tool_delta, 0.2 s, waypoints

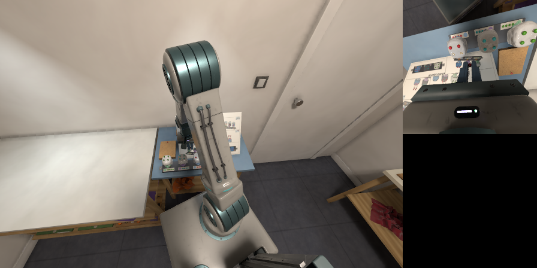R -63 640 457, 6 100 6, -100 5 2, 7. Camera 816, 0 75 66, 100 0 0

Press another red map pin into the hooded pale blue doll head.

R508476510500499489493
